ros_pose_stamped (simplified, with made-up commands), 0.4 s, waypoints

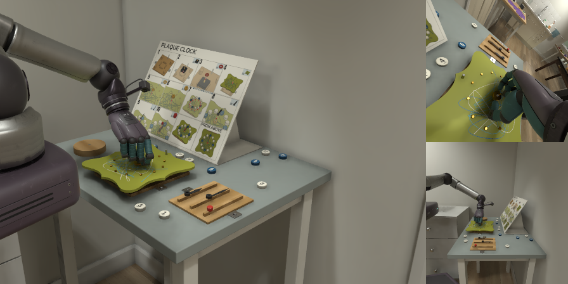R 463 112 35, -1 0 -100, -20 -98 0, 17, tips 17 24 106, 17 68 107, 6 44 74, -10 40 65, -21 39 59. Base. Camera -263 -646 507, 75 55 -37, 59 -81 2
pose: {position: {x: 0.4627, y: 0.1125, z: 0.0348}, orientation: {x: -0.995, y: 0.101, z: 0.003, w: 0.000}}
gripper: {position: 0.0172}
thumb: {thumb_x: 0.0166, thumb_y: 0.0238, thumb_z: 0.1059}
index: {index_x: 0.0171, index_y: 0.0683, index_z: 0.1071}
middle: {middle_x: 0.0061, middle_y: 0.0436, middle_z: 0.0738}
ring: {ring_x: -0.0097, ring_y: 0.0403, ring_z: 0.0653}
little: {little_x: -0.0214, little_y: 0.0393, little_z: 0.0589}
base: {forward: 0.0000, left: 0.0000, turn_left: 0.000}

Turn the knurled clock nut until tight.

pose: {position: {x: 0.4623, y: 0.1120, z: 0.0347}, orientation: {x: -0.997, y: 0.083, z: 0.000, w: -0.001}}
gripper: {position: 0.0177}
thumb: {thumb_x: 0.0166, thumb_y: 0.0238, thumb_z: 0.1069}
index: {index_x: 0.0171, index_y: 0.0693, index_z: 0.1072}
middle: {middle_x: 0.0061, middle_y: 0.0436, middle_z: 0.0748}
ring: {ring_x: -0.0098, ring_y: 0.0395, ring_z: 0.0658}
little: {little_x: -0.0214, little_y: 0.0393, little_z: 0.0599}
base: {forward: 0.0000, left: -0.0002, turn_left: 0.000}
